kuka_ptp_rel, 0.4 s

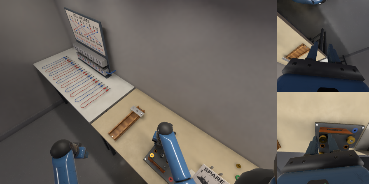R joints -8 -7 107 0 -100 -138, 387 -172 935, 0 0 -100, -56 -83 0, 34. L joints 15 -16 126 4 -101 -20, 360 274 1001, 18 -3 -98, 11 99 -1, 34. Torso joints 841. Base. Camera 109 -9 1765, 67 -7 -74, -11 -99 0

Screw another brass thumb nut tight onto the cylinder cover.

R: PTP_REL {A1 0.04, A2 0.11, A3 -0.09, A4 0.05, A5 -0.11, A6 -22.24}
R: GRIP(17.0)
